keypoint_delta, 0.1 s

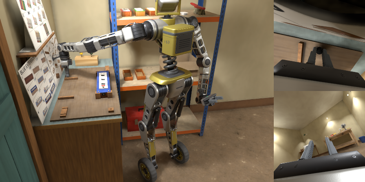R 543 723 1233, 30 -49 -82, -87 22 -45, 40. L -521 633 1462, 0 100 0, -15 0 99, 20. Base. Camera 1504, 0 47 88, 100 1 0

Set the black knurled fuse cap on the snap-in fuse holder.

L503488497502500480496500519 B500500500
